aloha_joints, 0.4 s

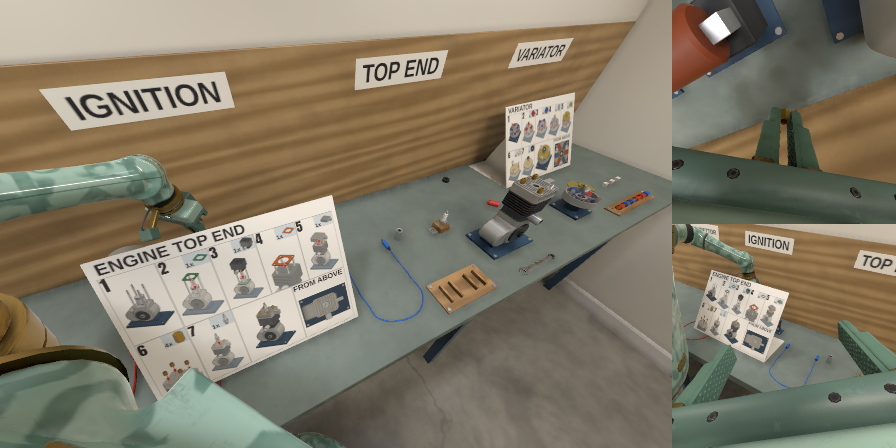R joints 11 38 29 131 -89 97 -87, 353 -235 352, 25 96 -12, 91 -19 36, 110. L joints 84 97 -94 107 99 -70 42, 383 543 111, 24 5 -97, -17 99 1, 9. Torso joints 322. Base. Camera 146 35 562, 65 30 -70, 43 -90 0
[1.469, 1.693, -1.648, 1.869, 1.736, -1.220, 0.737, 0.08, 0.184, 0.656, 0.512, 2.279, -1.554, 1.691, -1.513, 1.00, 0.322, 0.000, 0.000, 0.000]

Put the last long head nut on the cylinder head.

[1.551, 1.773, -1.391, 2.051, 1.982, -1.638, 0.994, 0.00, 0.185, 0.657, 0.512, 2.279, -1.554, 1.691, -1.511, 1.00, 0.322, 0.000, 0.000, 0.000]
